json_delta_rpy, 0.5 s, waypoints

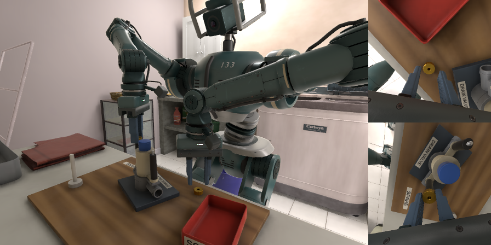R 414 -45 953, 0 0 -100, 82 58 0, 23. L 344 127 858, -1 -1 -100, 73 -68 0, 32. Base. Camera 714 437 1125, -70 -68 -23, -70 72 0

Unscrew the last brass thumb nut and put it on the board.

{"right": {"position": {"x": -0.8, "y": 0.8, "z": 0.1}, "rotation": {"roll": 0.0, "pitch": -0.1, "yaw": 62.6}, "grip": 0.00}, "left": {"position": {"x": 0.0, "y": 0.1, "z": 0.0}}, "base": {"forward": 0.1, "left": 0.0, "turn_left": 0.0}}
